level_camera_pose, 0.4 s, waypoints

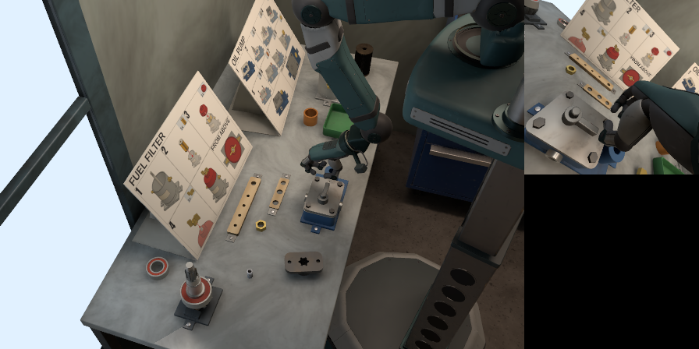R 130 1120 915, -5 100 -3, -94 -4 34, 9, tips 17 30 107, 17 65 108, 6 43 74. Camera 1207, -2 77 64, 100 2 0
R532780479495600497406496534009t500500500i500500500m500500500

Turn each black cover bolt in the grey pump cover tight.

R534779469489598518401491489010i500499500
